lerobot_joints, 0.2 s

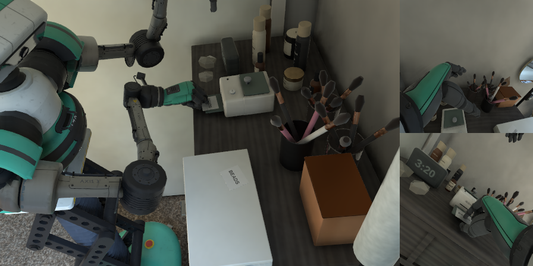R joints 70 0 -95 104 -4 -96 90, 422 180 22, 57 9 -81, 80 13 58, 4, tips 15 34 125, 15 61 126, 6 44 75, -10 40 66, -21 39 60. L joints 62 27 -2 104 55 -91 53, 537 185 352, 28 -75 -60, -96 -19 -22, 96, tips 15 12 123, 21 -106 124, 4 -106 125, -13 -107 122, -28 -104 102. Torso joints 385. Camera 464 -636 756, -5 68 -73, 99 -3 -10
{"right_j1.pos": 69.7, "right_j2.pos": -0.2, "right_j3.pos": -94.6, "right_j4.pos": 104.0, "right_j5.pos": -4.1, "right_j6.pos": -95.7, "right_j7.pos": 90.5, "right_grip.pos": 4, "right_thumb_x.pos": 15.4, "right_thumb_y.pos": 33.7, "right_thumb_z.pos": 124.6, "right_index_x.pos": 15.4, "right_index_y.pos": 61.0, "right_index_z.pos": 125.5, "right_middle_x.pos": 6.3, "right_middle_y.pos": 43.8, "right_middle_z.pos": 74.7, "right_ring_x.pos": -9.9, "right_ring_y.pos": 40.4, "right_ring_z.pos": 66.4, "right_little_x.pos": -21.2, "right_little_y.pos": 39.0, "right_little_z.pos": 60.0, "left_j1.pos": 61.5, "left_j2.pos": 26.7, "left_j3.pos": -1.7, "left_j4.pos": 103.7, "left_j5.pos": 55.2, "left_j6.pos": -91.0, "left_j7.pos": 52.5, "left_grip.pos": 100, "left_thumb_x.pos": 15.1, "left_thumb_y.pos": 12.0, "left_thumb_z.pos": 123.1, "left_index_x.pos": 21.1, "left_index_y.pos": -105.7, "left_index_z.pos": 124.2, "left_middle_x.pos": 4.0, "left_middle_y.pos": -106.2, "left_middle_z.pos": 125.3, "left_ring_x.pos": -12.5, "left_ring_y.pos": -106.9, "left_ring_z.pos": 121.5, "left_little_x.pos": -28.1, "left_little_y.pos": -104.4, "left_little_z.pos": 102.2, "t1.pos": 384.7}

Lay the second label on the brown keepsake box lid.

{"right_j1.pos": 69.6, "right_j2.pos": -0.4, "right_j3.pos": -94.7, "right_j4.pos": 104.1, "right_j5.pos": -4.2, "right_j6.pos": -96.0, "right_j7.pos": 90.5, "right_grip.pos": 5, "right_thumb_x.pos": 14.4, "right_thumb_y.pos": 32.7, "right_thumb_z.pos": 124.6, "right_index_x.pos": 15.5, "right_index_y.pos": 61.1, "right_index_z.pos": 125.5, "right_middle_x.pos": 5.4, "right_middle_y.pos": 43.7, "right_middle_z.pos": 74.2, "right_ring_x.pos": -9.9, "right_ring_y.pos": 40.4, "right_ring_z.pos": 66.6, "right_little_x.pos": -20.9, "right_little_y.pos": 39.0, "right_little_z.pos": 60.1, "left_j1.pos": 61.5, "left_j2.pos": 26.7, "left_j3.pos": -1.7, "left_j4.pos": 103.7, "left_j5.pos": 55.2, "left_j6.pos": -91.0, "left_j7.pos": 52.5, "left_grip.pos": 100, "left_thumb_x.pos": 15.0, "left_thumb_y.pos": 12.0, "left_thumb_z.pos": 123.1, "left_index_x.pos": 21.1, "left_index_y.pos": -105.6, "left_index_z.pos": 124.2, "left_middle_x.pos": 4.0, "left_middle_y.pos": -106.2, "left_middle_z.pos": 125.3, "left_ring_x.pos": -12.6, "left_ring_y.pos": -106.9, "left_ring_z.pos": 121.5, "left_little_x.pos": -28.1, "left_little_y.pos": -104.4, "left_little_z.pos": 102.2, "t1.pos": 384.6}
